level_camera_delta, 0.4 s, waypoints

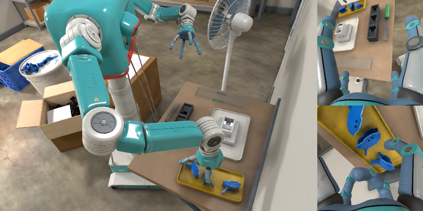R 107 719 359, 8 100 -2, 96 -9 -26, 71, tips 0 -102 103, 38 0 124, 0 -17 79, -38 0 124. L 71 588 918, -13 48 -86, -95 -32 -3, 126, tips 0 73 123, 73 0 123, 0 -73 123, -73 0 123. Base. Camera 813, -7 72 69, 99 10 0

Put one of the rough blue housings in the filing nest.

R500507502500500499501t500501500i500500500m500500501r500500500 B500500500
